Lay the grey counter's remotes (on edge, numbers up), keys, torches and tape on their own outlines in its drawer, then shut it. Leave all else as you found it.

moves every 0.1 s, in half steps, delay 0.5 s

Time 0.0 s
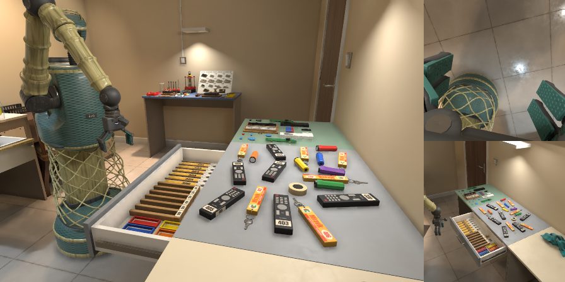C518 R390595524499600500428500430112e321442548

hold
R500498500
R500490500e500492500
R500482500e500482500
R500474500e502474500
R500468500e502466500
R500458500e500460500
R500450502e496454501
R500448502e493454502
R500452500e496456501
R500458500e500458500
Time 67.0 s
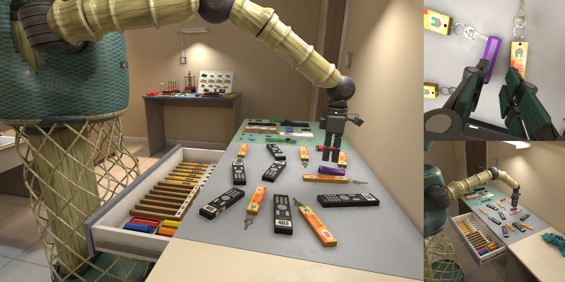C518 R607583461499600500456500410028e503467461

hold
R498498501
R496506501500500500504
R494526501
R491540502500502500500
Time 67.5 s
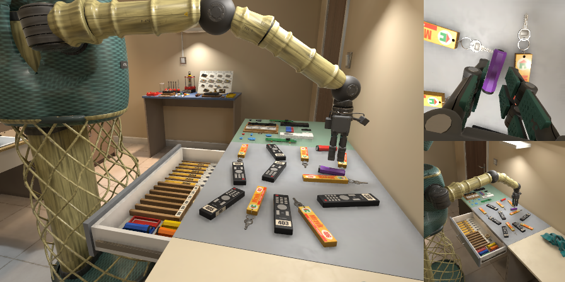C518 R610583461500600500456501410028e503469461

R493544502
R496538501
R496534501
R500524500
R500512500
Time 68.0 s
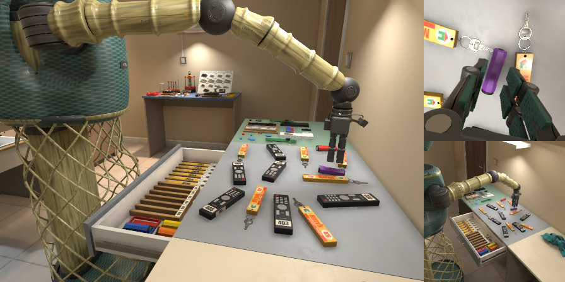C518 R609586461500600500456501410032e504470461

hold
hold
R500498500
R500500500500500500485
R500500500
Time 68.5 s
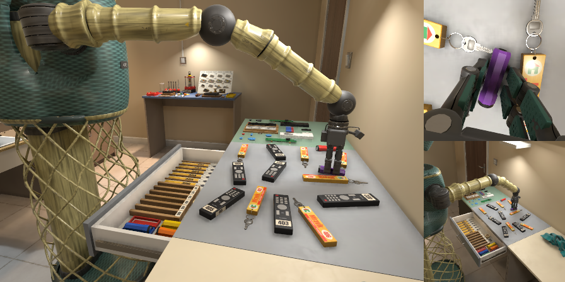C518 R608596461500600500455501411032e504477461

hold
hold
R500486500
R500464500
R485446494
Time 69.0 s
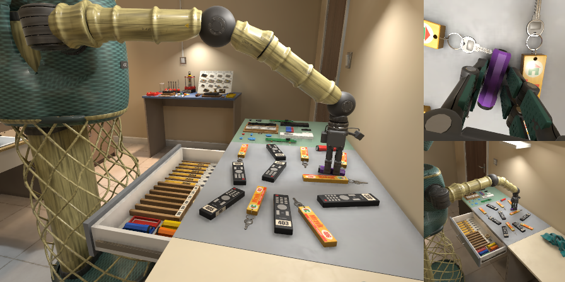C518 R608596461500600500455501411031e504478461

R453446483500498500500
R419458470
R394480460500496502500
R385494456500494502500
R384500454e473412459
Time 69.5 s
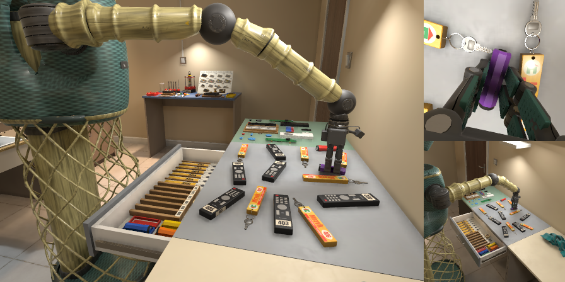C518 R608593461500600500455501411026e504474461

R381500455500496502500e473424459
R379500455499494504500e471432458
R381500455500494502500e471440458
R382500453500496502500e471446460
R382500453500496502500e471450460
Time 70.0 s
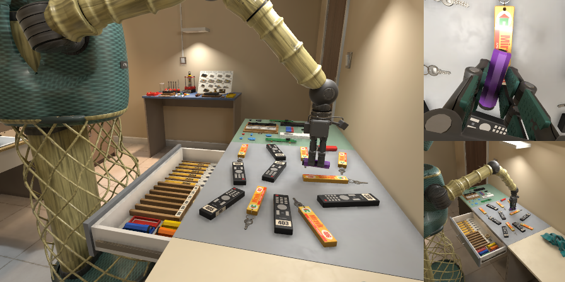C518 R586585453502600500458501409026e499443455

R383500456500496502500e472456460
R383500456500496502500e471462458
R383500456500494502500e471466458
R382500453e471468458
R384500454500496502500e471472458
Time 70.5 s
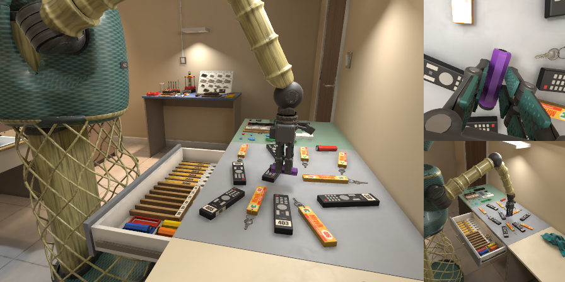C518 R554585440502600500461500408026e491424443

R382500453500496502500e471478456
R384500454500494502500e471480456
R383500456500494502500e471484456
R383500456500496502500e472486454
R383498456500496502500
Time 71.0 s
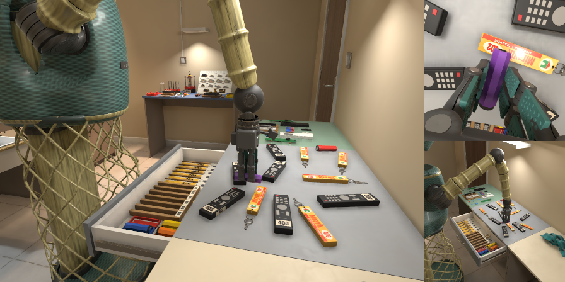C518 R522585428501600500465500406026e483413432

R384498454500496500500
R391512457500496500500e478508447
R404534463500496502500
R429562471
R468588486
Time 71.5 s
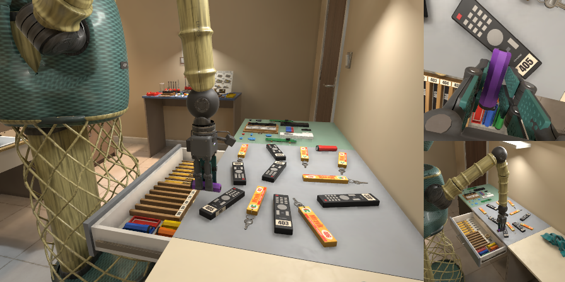C518 R490585415501600500470500405026e475408419

R495600497
R504600499
R504588501
R500566500
R500542502
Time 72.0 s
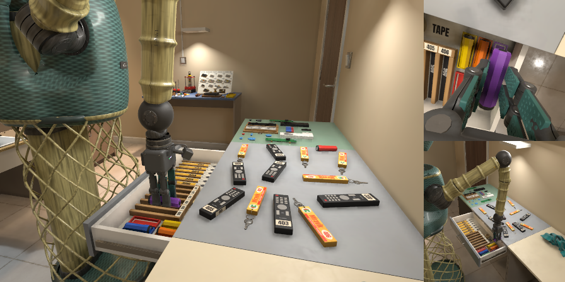C518 R463592404501600501473501404026e472415405

R500518502
hold
hold
hold
R500500500
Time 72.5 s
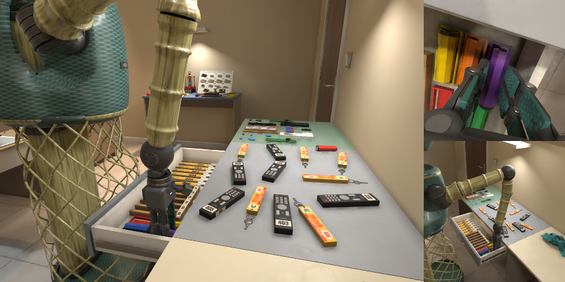C518 R463617403500600500473500404026e483441403

R500504500500498500500
R500508502
R500510502
R500510502
R500510502
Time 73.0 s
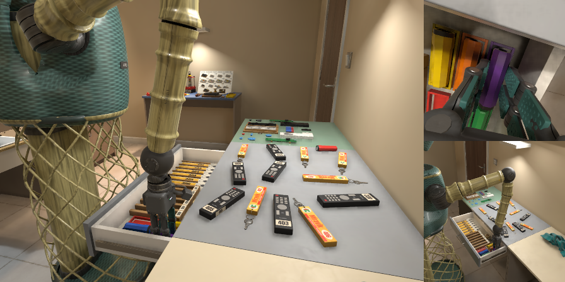C518 R463619404500600500473500404026e483443403

R500510502
R500510500
R500508500
hold
hold
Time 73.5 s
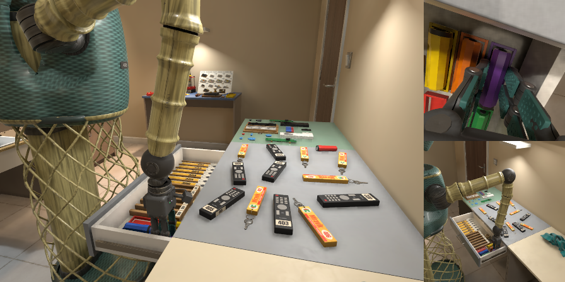C518 R463622404500600500474500404026e484446403

hold
R500500502500500500510
R500500502500500500504
hold
hold
R500496500
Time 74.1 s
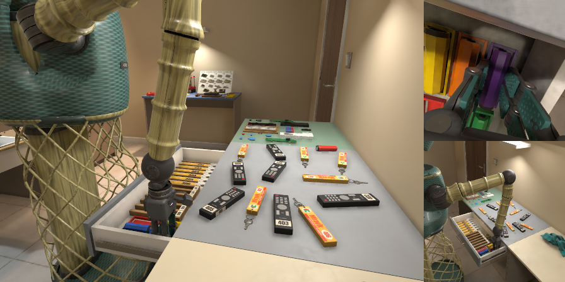C518 R463624404500600500474500404026e485448403

R500480500
R500456500
R501428502
R503408505
R505394505
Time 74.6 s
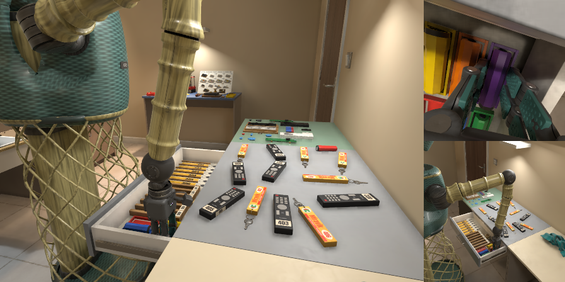C518 R463624404500600500474500404030e485448403

R507386506
R516386510
R530394522
R557426538
R583460555
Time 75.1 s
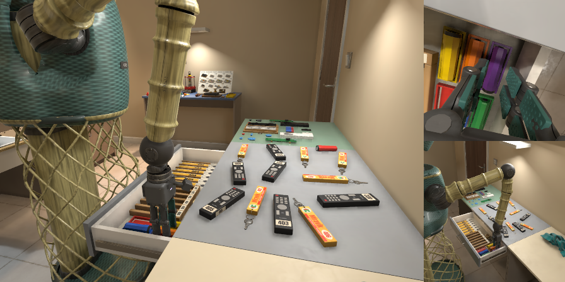C518 R463607404501600500474500404030e478427405

R600486563
R600498565
R597500566
R597498566
R597498566
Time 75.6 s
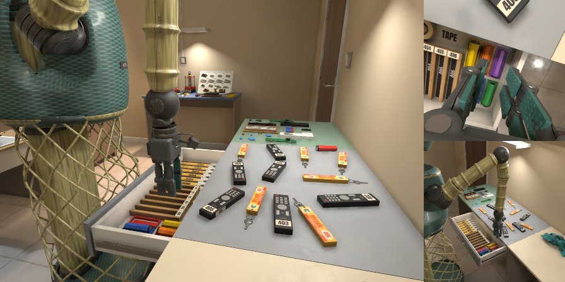C518 R470582409501600500474500404030e469405412

R598500565
R594500562
R587500558
R565500544
R546500532
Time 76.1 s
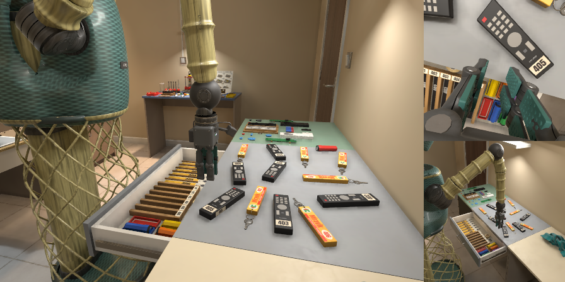C518 R497581426500600500474500404030e477405430

R523498514
R507498504
hold
hold
B500500503
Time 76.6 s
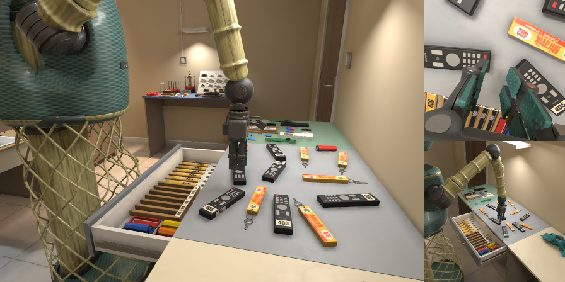C518 R520581442500600500474500404030e483409444

B500500513
B500500528
R501500504 B500500543
R502500507 B500500555
B500500564
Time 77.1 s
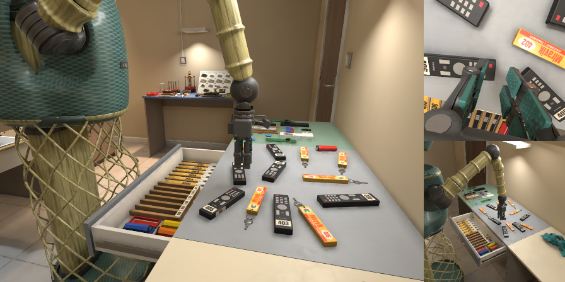C518 R524581444500600500474500404030e484410445

B500500570
R500498502 B500500570
B500500568
B500500562
B500500551
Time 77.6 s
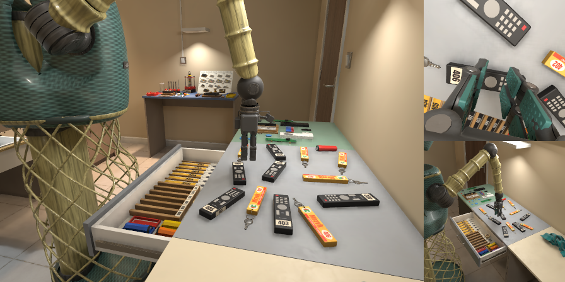C518 R532581464500600500486500401030e492410460

R499500498 B500500538
R499500496 B500500523
R499500496 B500500509
R499500496
hold
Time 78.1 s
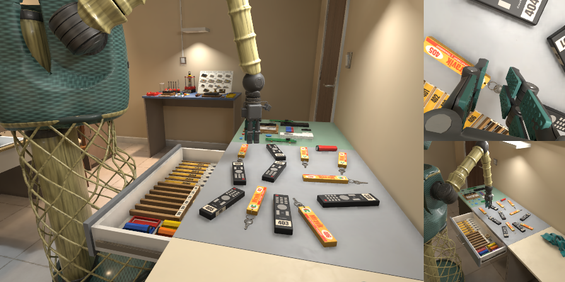C518 R541581513500600500513500401030e504410501

hold
hold
R525500500500502500507
R554502499500504500500
R583504497500504500500
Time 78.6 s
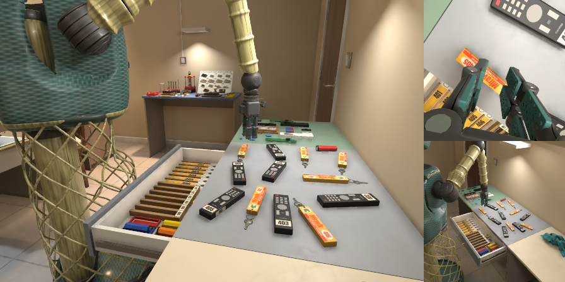C518 R541581522500600500519500402030e505410506

R605506498500506500500
R618504497500508500500
R620504498500508500500
R622504496500506498500
R624504497500506498500
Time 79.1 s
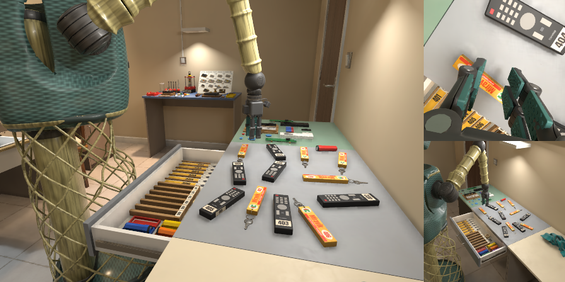C518 R547581522500600500517500401037e506411505

R624504499499508498500
R624504499499508498500
R622504498500508498500
R622504496500508498500
R614506496500506498500
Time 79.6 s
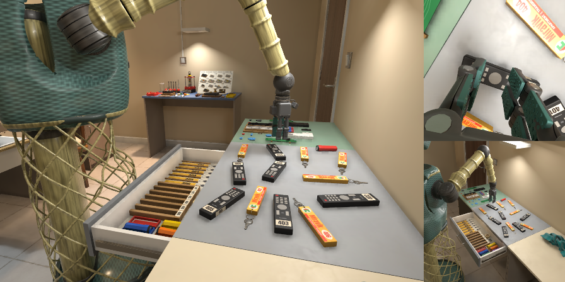C518 R578582521499600500511500401037e515425499

R603506498500506498500
R582504499
R560502500499504496500
R533502502
R510500502
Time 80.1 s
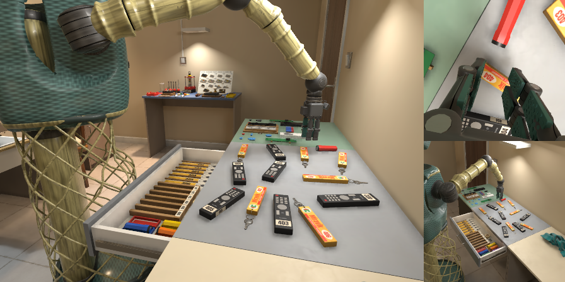C518 R611583521499600500504500400037e522449498

hold
hold
R500518508500504500500
R499536514502506500500
R497546514502506500500
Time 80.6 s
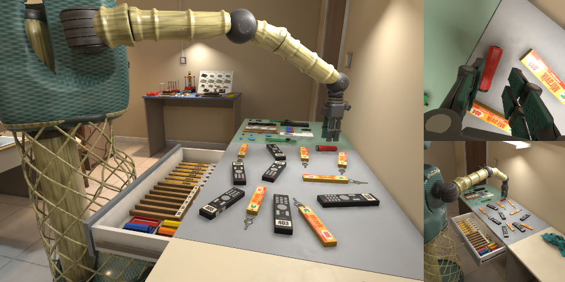C518 R631584520500600499500499400037e525474498

R499540506500504500500
R498536501
R500528500
R500516500
hold
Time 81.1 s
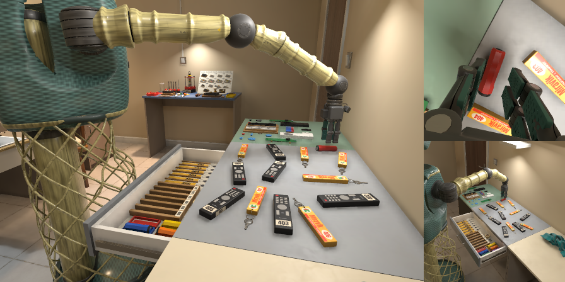C518 R631588522500600500497500400037e525478499

hold
hold
hold
R500500502
hold
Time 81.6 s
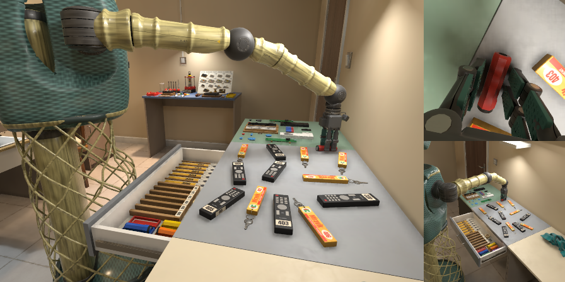C518 R631597523500600500496500400037e525488500

hold
hold
R500498502500502500480
hold
hold
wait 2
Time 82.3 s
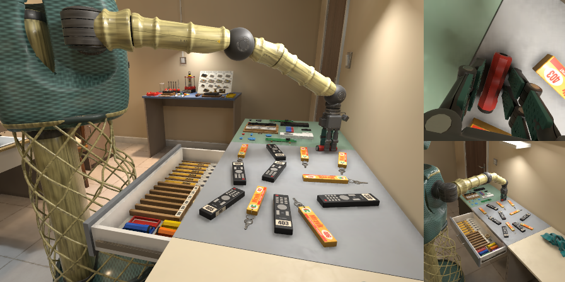C518 R631597523500600500496500400037e525488500

hold
R498488500500500500493
R498468500
R496444501
R491430502
R473436502
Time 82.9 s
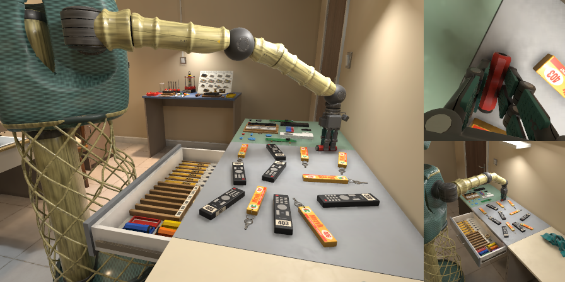C518 R631597523500600500495500400024e525488500

R440458502
R415476502
R399488500
R393496501
R397498500500498502500e478416497
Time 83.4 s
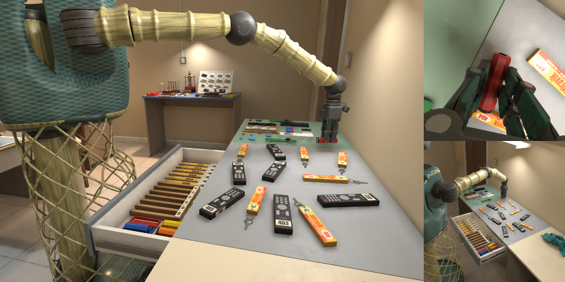C518 R630585523500600500495500400024e525475500

R409498501
R430500500500500502500
R454502501
R479500501
hold
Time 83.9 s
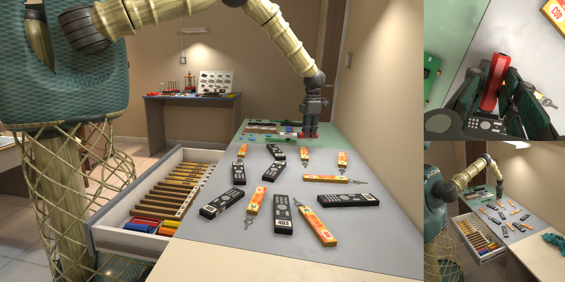C518 R605581523501600500495500400024e521443500

hold
R501500502
R500498502 B500500499
B500500490
B500500475
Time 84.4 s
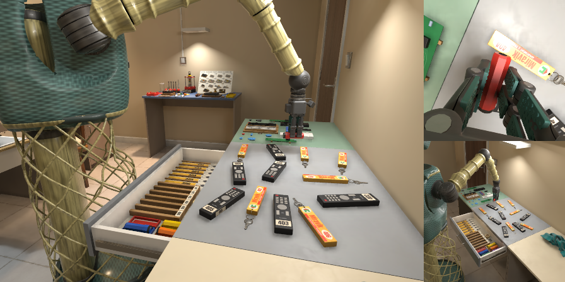C518 R592581523500600500495500400024e517432501

R499500494 B500500460
B500500448
R499500496 B500500437
R499498498 B500500431
B500500428
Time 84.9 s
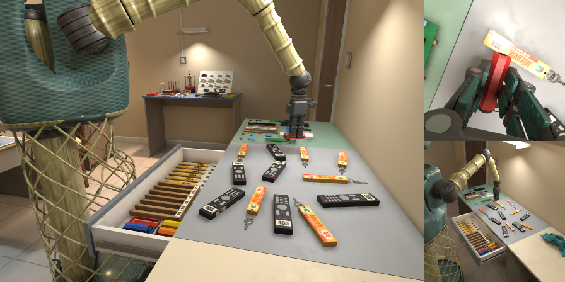C518 R592581519500600499493499400024e517432499

B500500430
B500500435
B500500444
R501498504 B500500455
B500500469
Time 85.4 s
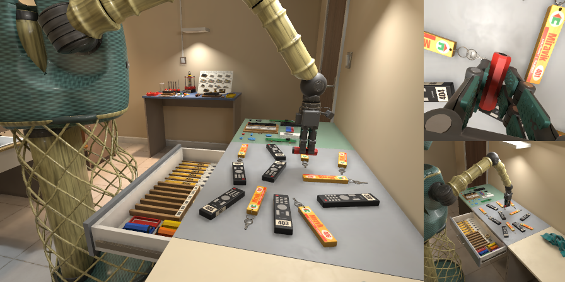C518 R585581467500600500471500404024e509432468

R501498504 B500500484
R502500507
hold
hold
hold
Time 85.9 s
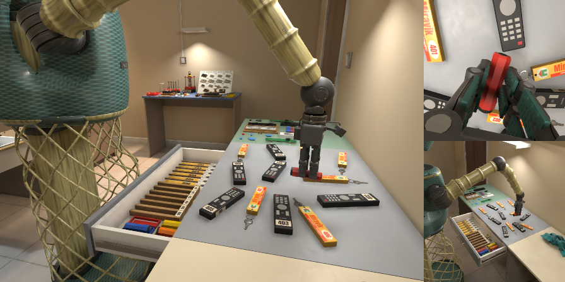C518 R569581421500600500452500412024e493432436

R498498500
hold
hold
R474500504500498500500
R443502505500496500500
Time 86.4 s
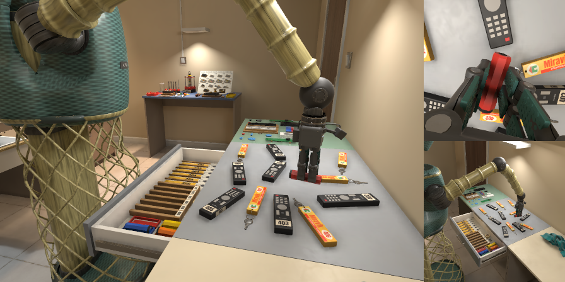C518 R568581419500600500451500413024e491432433

R412500508500494500500
R389502510500492500500
R376504511500492500500
R372504512500492502500
R372504512501492504500
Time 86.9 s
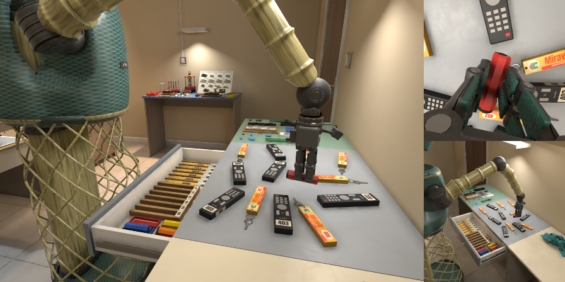C518 R562581419500600500452500412024e489428432

R372504512501490502500
R372506512500490502500
R372506512500492502500
R372506512500490502500
R374504513500490502500
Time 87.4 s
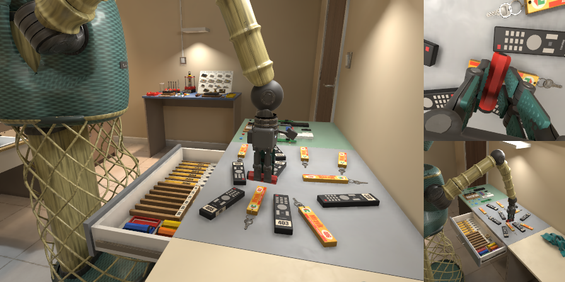C518 R533582422501600500458500409024e483417431

R372504512501492502500
R372506512501492502500
R374512513500492502500
R380522512500492502500
R396546514
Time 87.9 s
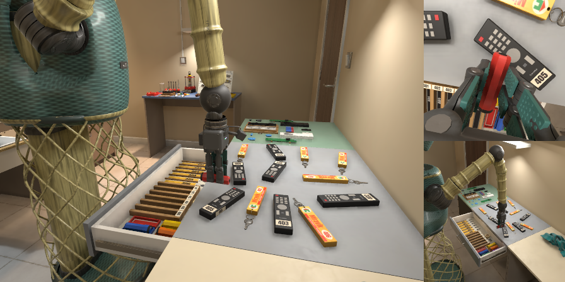C518 R498584425501600500466500406024e478408429

R413568512e552592504
R425582511e558612508
R433584513500498500500e551620500
R437584514
R444580511
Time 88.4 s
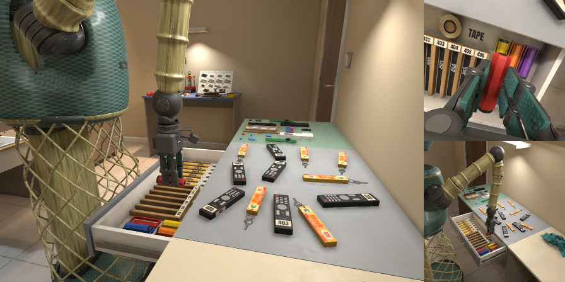C518 R464588428500600500473500404024e478409429

R464570506
R485554503
R496528501
hold
hold
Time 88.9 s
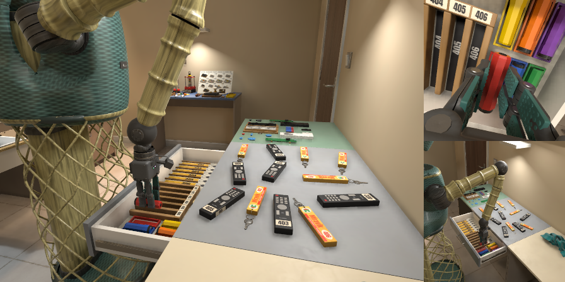C518 R445610431499600500474500403024e492439429

hold
hold
hold
R498500500
hold
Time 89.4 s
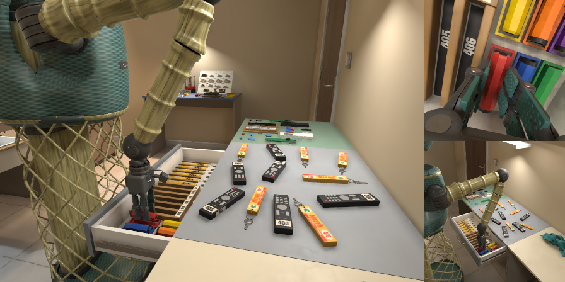C518 R442620431500600500474500403024e496455428

hold
R500498500
hold
R500502500
R500506498500502500500
R502510499
R502510499
R500510500
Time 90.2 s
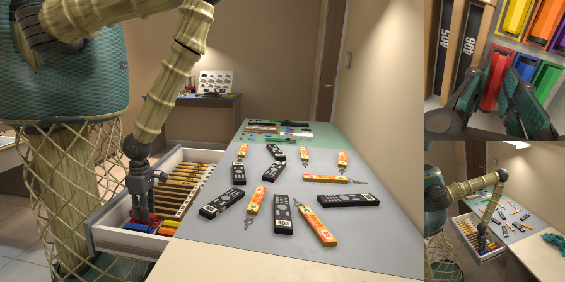C518 R442620431500600500474500403024e496455428

R500510500
R500512500
R500510502
R500508502
hold
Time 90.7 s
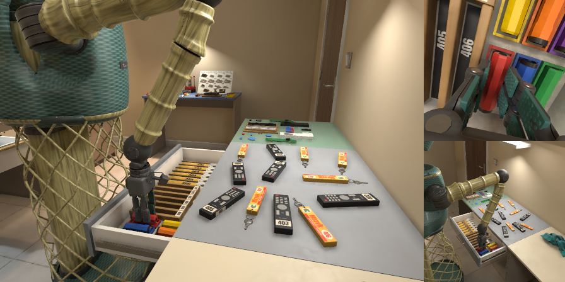C518 R442622431499600500473500404024e496457427

R500498500
hold
hold
hold
hold
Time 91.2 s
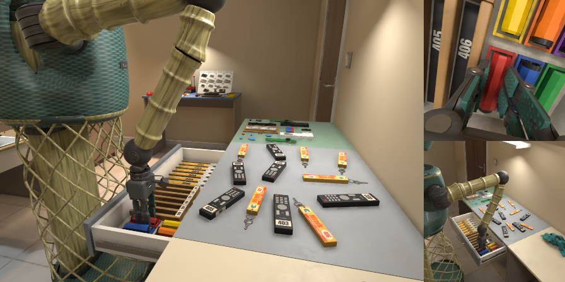C518 R442624431500600500473500404024e496459427

hold
R500500500500500500510
R500500500500500500504
R498494501
R500476502
R506454499500496500500
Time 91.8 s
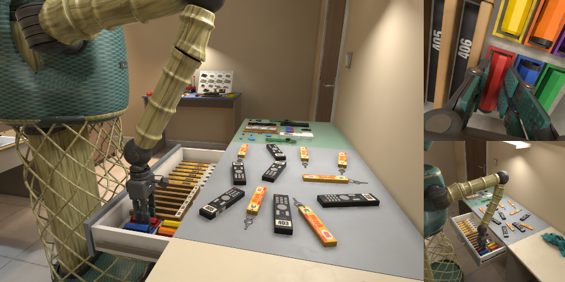C518 R442624431500600500473500404024e496459427

R526432496500484500500
R545420492500472500500
R566416491500462500500
R577416490500456500500
R579414488500454500500
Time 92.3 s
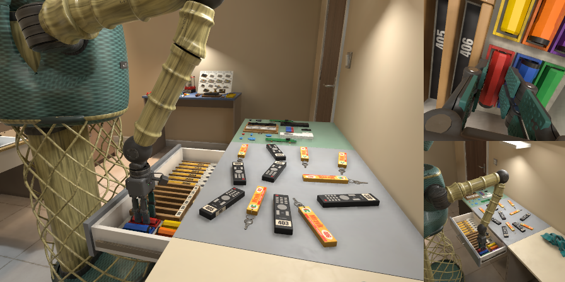C518 R443619431500600500475500403028e495453427

R581418487500452500500
R590430485498450500500
R601446483498450500500
R611468483500452500500
R615488482500452500500
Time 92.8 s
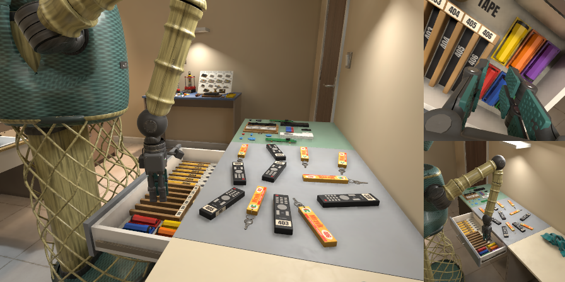C518 R458599429500600500505500400028e490429434

R613498482500452500500
R615500482500454498500
R617500483500454498500
R613500482500454498500
R607500482500456498500
